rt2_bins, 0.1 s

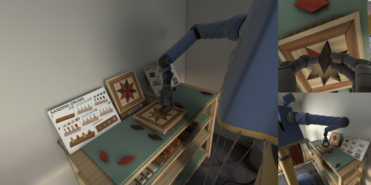R 559 -232 75, 6 7 -100, -81 59 0, 32, tips 0 -29 159, 15 25 160, -15 26 160. Camera 132 752 773, 49 -74 -46, -86 -51 -10

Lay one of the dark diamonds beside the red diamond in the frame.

0 127 129 126 128 128 128 227 128 128 128 128 128 128 128 128 128
